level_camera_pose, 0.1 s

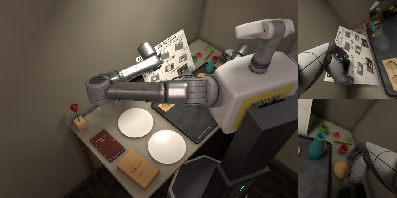R 528 1228 1309, -1 100 2, -25 -2 97, 58, tips 10 0 134, 16 102 136, 7 47 80, -11 44 71. L 30 1031 1078, -8 100 6, -38 2 -92, 72, tips 11 -7 134, 25 -95 136, 6 -95 136, -11 -95 131. Base. Camera 1282, 0 78 63, 100 0 0
R632807577499600502475498597058t500500500i500500500m500500500r500500500 L507758520492600506462502408072t500500500i500500500m500500500r500500500 B500500500

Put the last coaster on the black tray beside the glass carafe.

R632807577499600502476498597057 L494757513494600504461501408072t500499500
